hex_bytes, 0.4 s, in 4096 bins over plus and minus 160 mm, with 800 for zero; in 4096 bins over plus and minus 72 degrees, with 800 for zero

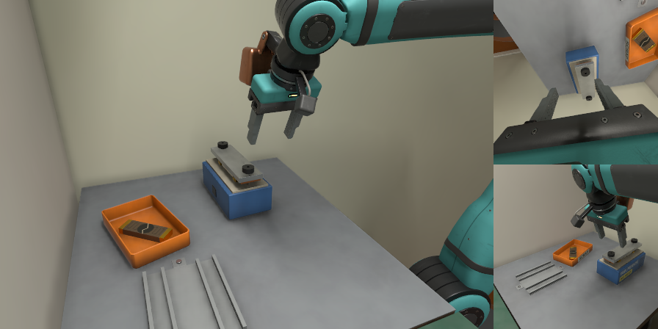R 47 206 590, -18 91 37, -91 -1 -42, 70. Camera 402, 0 42 91, 100 0 0

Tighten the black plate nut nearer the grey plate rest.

8717C272F77D77F7185DA
